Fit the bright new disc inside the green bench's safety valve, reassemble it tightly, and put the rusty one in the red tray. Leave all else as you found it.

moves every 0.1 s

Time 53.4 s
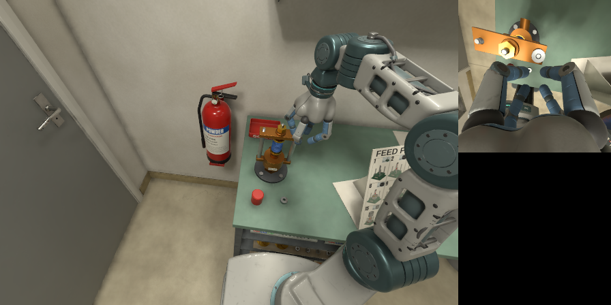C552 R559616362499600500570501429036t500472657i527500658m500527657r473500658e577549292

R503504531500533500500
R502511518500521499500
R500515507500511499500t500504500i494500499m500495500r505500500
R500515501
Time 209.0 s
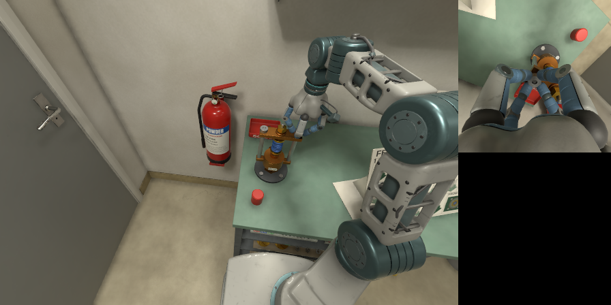C552 R560622371500600500412500548020t500480656i520500656m500519657r481500657e574550300

R500499500500560500500
R500499500500560500500
R500499500499561500500
R500499500500561500500
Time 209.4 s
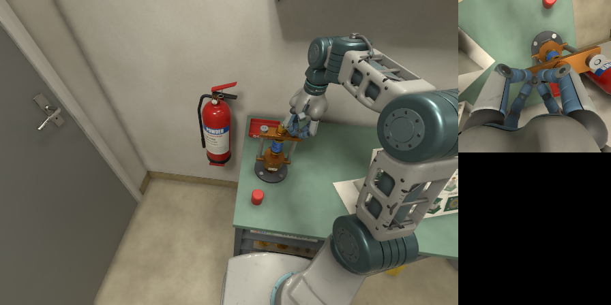C552 R560622371500600500472500596020t500480656i520500656m500519657r481500657e572550300

R500499500500560500500e500499500
R500499500500560500500
R500499500500560500500
R500499500500560500500
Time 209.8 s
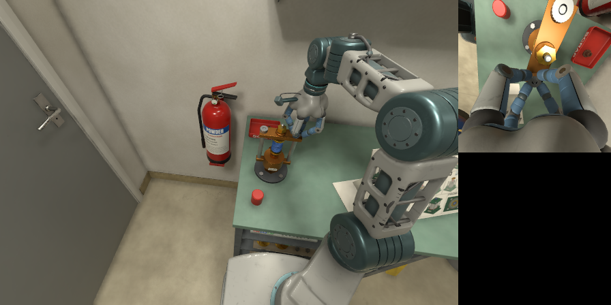C552 R560623371500600500566500575020t500480656i519500656m500519657r480500657e571549300

R500499500500560500500
R500499500500560500500
R500499500500560500500
R500499500501560500500e499499498
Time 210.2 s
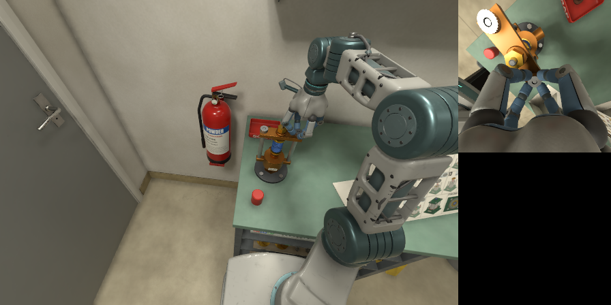C552 R560623371500600499600500495020t500480656i519500656m500519657r480500657e569548300

R500499500501560500500
R500499500500559500500
R500499500500555500500
R500499500500546500500t500515492i474500484m500474484r526500484
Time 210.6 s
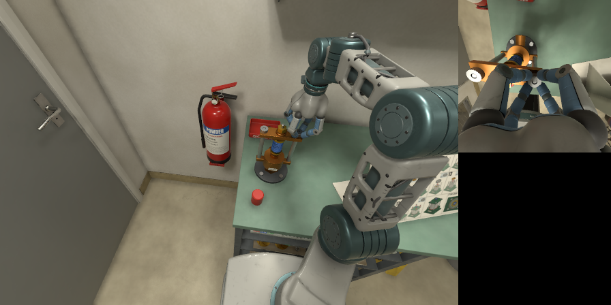C552 R560623371500600500561500421020t500480656i519500656m500519657r481500657e568548300

R500499500500528500500t500505498i491500496m500491496r509500496
R500498500500507500500t500499500i501500500m500501500r499500500
R500495500500482500500t500497500i503500500m500503500r497500500
R500494500500462500500
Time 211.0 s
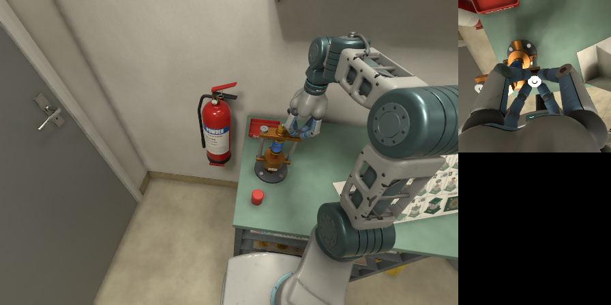C552 R560622371500600500545500411024t500479656i521500657m500522657r478500657e567548300

R500496499500450500500
R500499500500443500500t500499500i502500500m500503500r497500500
R500500500500440500500t500498501i503500500e508503501
R500500500500440500500t500497502i503500501
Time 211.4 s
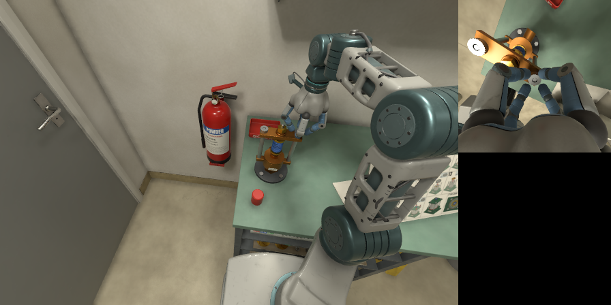C552 R560621371500600500597500477029t500476656i524500657m500525657r475500657e570548300

R501500499500440500500m500502501r498500501
R500500500500440500500
R500500500500440500500i501500500
R500500500499440500500
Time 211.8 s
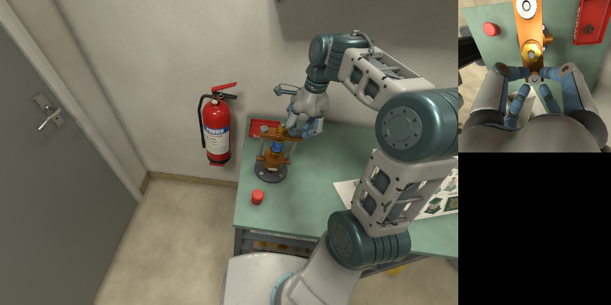C552 R560621371500600500579500561033t500474658i526500657m500526658r474500658e571549300

R500500500499440500500
R500500500500440500500
R500500500500440500500
R500500500500440500500
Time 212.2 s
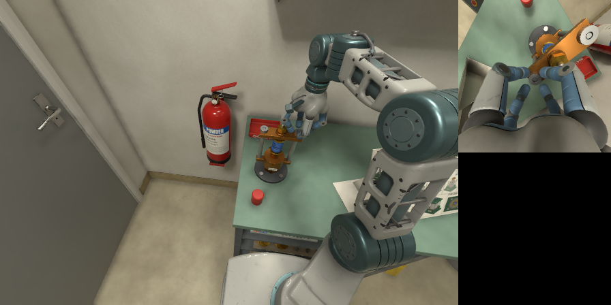C552 R560621371500600500501500600034t500474658i526500657m500526658r474500658e572549300

R499500501500440500500
R500500500500440500500
R500500499500439500500e505504501
R500500500500440500500
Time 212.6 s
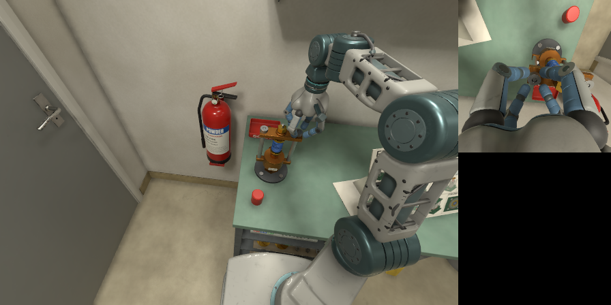C552 R560621371500600500422500563034t500474658i526500657m500526658r474500658e574550300

R501500500500440500500
R500500500500440500500
R500500500500440500500
R500500500500441500500t500506500i495500500m500494500r506500500
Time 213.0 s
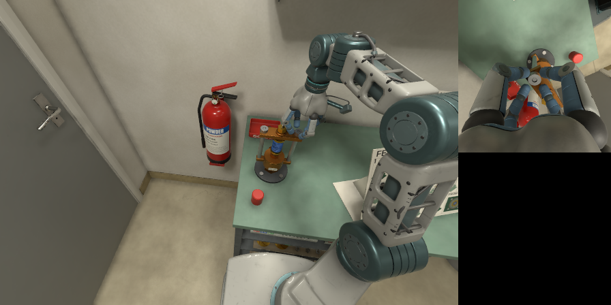C552 R560621371500600500402500479034t500474658i526500657m500526658r474500658e574551300

R500502500500446500500
R500505500500454500500t500506499m500494499r506500499
R500504500500472500500t500506499i495500500m500494499r506500499
Rt500501499i498500500m500499499r501500499
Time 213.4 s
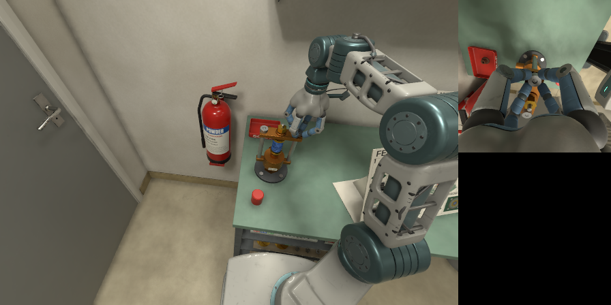C552 R560622371500600500435500424023t500480658i522500658m500522658r479500658e574551301

Rt500509496i487500494m500485493r514500493
Rt500518490i474500485m500472484r527500484
R500501499500504500500t500524485i466500476m500464475r536500476
R500500499500519500500t500519490i473500484m500471483r528500484
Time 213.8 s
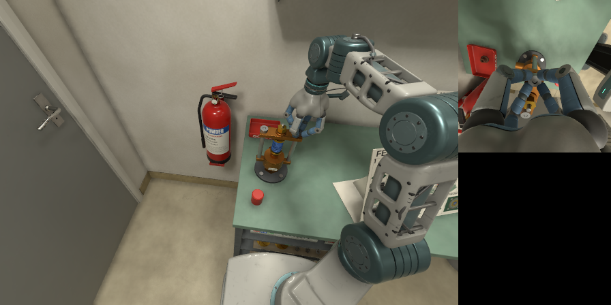C552 R560622371500600500434500425020t500481657i520500657m500520657r481500657e574551300

R500500499500537500500t500517491i475500485m500473484r526500485
R500500499500550499500t500519490i472500483m500470482r530500482
R500500500500557499500t500522488i469500480m500467479r533500479
R500500500500560500500t500523487i468500478m500465477r534500477e501501500
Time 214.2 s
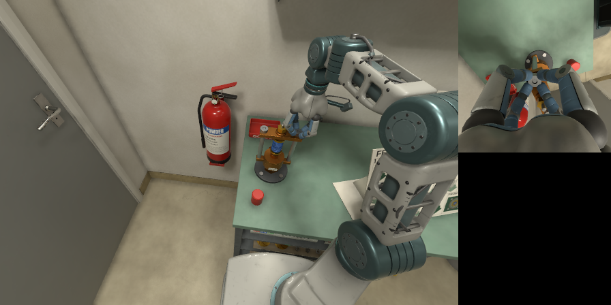C552 R560622371500600500402500483020t500481657i519500656m500520657r481500657e574550300

R500500500500561500500
R500500500500561500500
R500500500500560500500
R500500500500560500500
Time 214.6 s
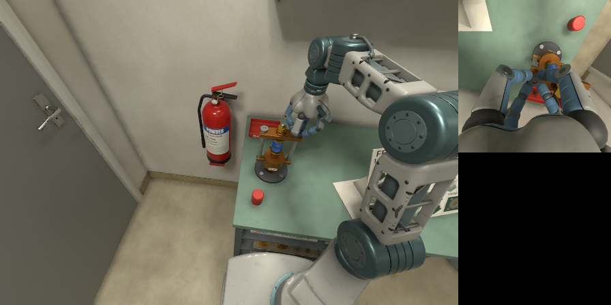C552 R560622371500600500425500566020t500481657i519500656m500520657r481500657e573550300

R500500500500560500500
R500500500500560500500
R500500500500560500500
R500500500500560501500
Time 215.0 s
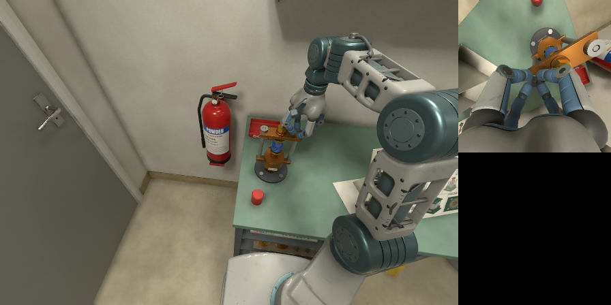C552 R560622371500600500494500600020t500481657i519500656m500520657r481500657e572549300

R500500500500560501500e501500500
R500500500500561500500
R500500500500561500500
R500500500500560500500
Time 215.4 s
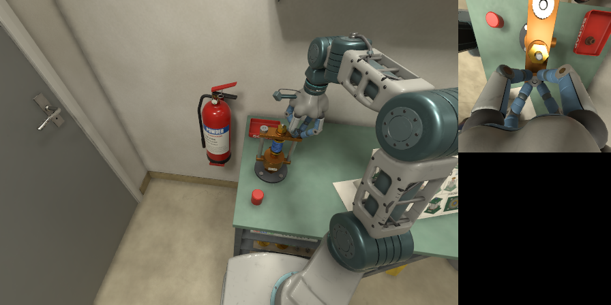C552 R560622371500600500581500558020t500481657i519500656m500520657r481500657e571549300

R501500500500560500500
R501500500500560500500
R501500500500560500500
R501500500500560500500e499499499
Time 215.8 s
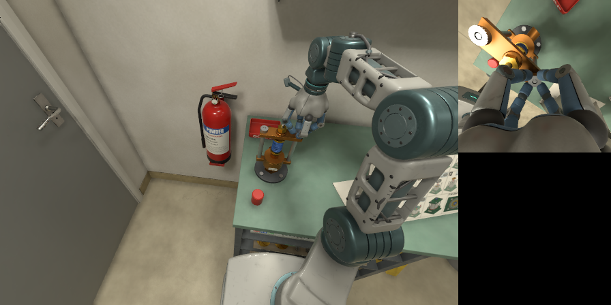C552 R560622371500600500596500473020t500481657i519500656m500520657r481500657e569548300

R501500500500560500500
R501500500500555500500
R500500499500546500500
R500500499500527500500
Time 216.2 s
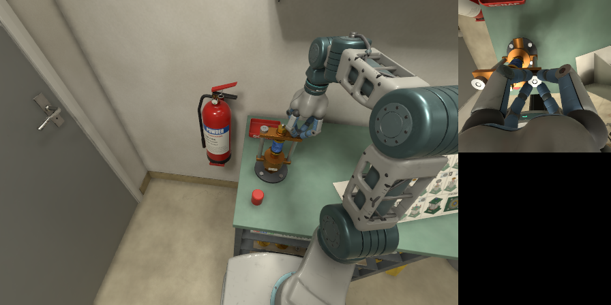C552 R560622371500600500555500416019t500481657i519500656m500520657r481500657e568548300

R500500499500510500500
hold
hold
R500499499500501499500t500517491i474500485m500473484r526500485
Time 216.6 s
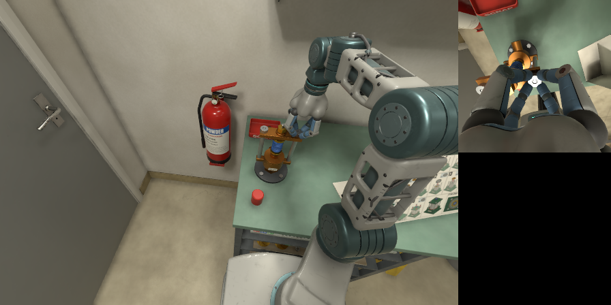C552 R560622371499600500541500409019t500481657i519500656m500520657r481500657e568548300

Rt500506498i491500496m500490496r509500496
Rt500499500i501500500m500501500r499500500
Rt500497500i503500500m500503500r497500500
Rt500496499i504500499m500505499r495500499
